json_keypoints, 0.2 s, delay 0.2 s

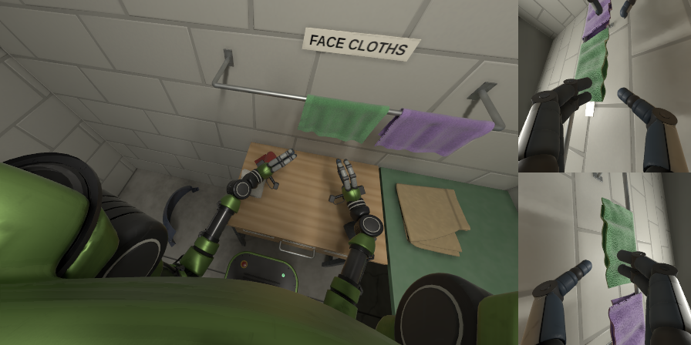R 519 -192 1073, 65 53 55, -64 0 76, 36, tips 0 -27 145, 12 26 146, -12 26 146. L 518 -7 1074, 54 -71 46, 64 0 -76, 36, tips 0 27 145, 12 -26 146, -12 -26 146. Base. Head 14 60. Camera 96 8 1638, 49 12 -87, 24 -97 0
{"right": {"points": [441.4, -255.1, 1007.2, 537.4, -191.7, 1051.5, 501.3, -191.8, 1094.3], "thumb": [0.0, -27.1, 145.2], "index": [11.5, 25.9, 146.4], "middle": [-11.5, 26.1, 146.3]}, "left": {"points": [453.3, 78.1, 1019.8, 535.9, -7.2, 1052.9, 499.7, -7.0, 1095.9], "thumb": [0.0, 27.3, 145.0], "index": [11.5, -26.0, 146.5], "middle": [-11.5, -26.0, 146.5]}, "base": [0.0, 0.0, 0.000], "head": [0.243, 1.046]}

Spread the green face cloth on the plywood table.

{"right": {"points": [441.4, -250.5, 1008.1, 537.4, -186.8, 1052.0, 501.2, -186.7, 1095.0], "thumb": [0.0, -26.7, 145.2], "index": [11.5, 26.0, 146.3], "middle": [-11.5, 26.2, 146.2]}, "left": {"points": [452.9, 82.5, 1019.4, 535.6, -2.6, 1052.8, 499.3, -2.2, 1096.0], "thumb": [0.0, 27.4, 144.9], "index": [11.5, -26.4, 146.4], "middle": [-11.5, -26.1, 146.4]}, "base": [0.2, -33.9, 0.000]}
